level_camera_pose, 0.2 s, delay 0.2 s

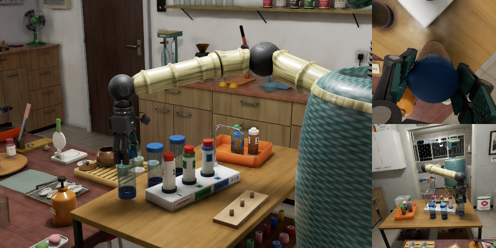R -205 553 1442, 0 100 0, -27 0 -96, 60. Base. Camera 1616, 0 29 96, 100 1 0
R449638610500600500473500404060 B500500500

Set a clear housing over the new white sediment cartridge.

R452614611500600500482500402050
